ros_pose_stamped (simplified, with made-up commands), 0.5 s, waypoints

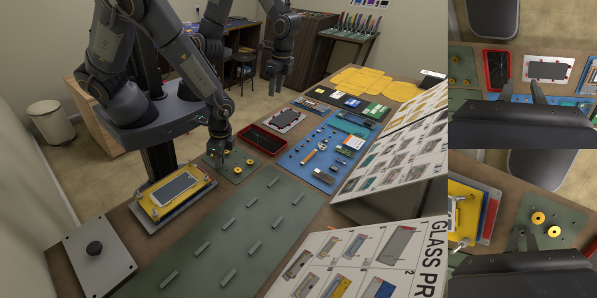R 375 -17 21, 0 0 -100, -44 90 0, 14. L 349 301 172, 0 0 -100, 1 100 0, 35. Base. Camera 755 -377 533, -54 54 -65, 70 72 1
right_pose: {position: {x: 0.3751, y: -0.0170, z: 0.0213}, orientation: {x: 0.227, y: -0.974, z: 0.000, w: 0.001}}
right_gripper: {position: 0.0141}
left_pose: {position: {x: 0.3490, y: 0.3014, z: 0.1719}, orientation: {x: -0.005, y: -1.000, z: 0.001, w: 0.001}}
left_gripper: {position: 0.0351}
base: {forward: 0.0000, left: 0.0000, turn_left: 0.000}

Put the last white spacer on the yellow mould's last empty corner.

right_pose: {position: {x: 0.3711, y: -0.0268, z: 0.0589}, orientation: {x: 0.227, y: -0.974, z: 0.001, w: 0.002}}
right_gripper: {position: 0.0095}
left_pose: {position: {x: 0.3491, y: 0.3014, z: 0.1719}, orientation: {x: -0.005, y: -1.000, z: 0.001, w: 0.001}}
